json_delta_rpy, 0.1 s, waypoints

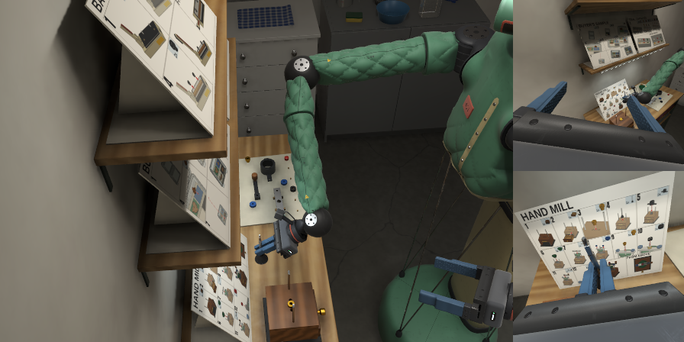R 825 178 227, 84 -4 -55, -4 -100 0, 7. L 528 611 683, 82 -55 -16, -57 -74 -35, 110. Base. Camera 862 1073 1495, -4 -70 -72, -99 10 -5

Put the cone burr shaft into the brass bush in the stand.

{"right": {"position": {"x": -32.1, "y": 72.1, "z": -8.8}, "rotation": {"roll": -0.1, "pitch": 0.0, "yaw": 1.2}, "grip": 0.00}, "left": {"position": {"x": 0.1, "y": 0.0, "z": -0.3}, "rotation": {"roll": 0.1, "pitch": -0.1, "yaw": 0.0}}, "base": {"forward": -0.2, "left": 0.4, "turn_left": 0.1}}
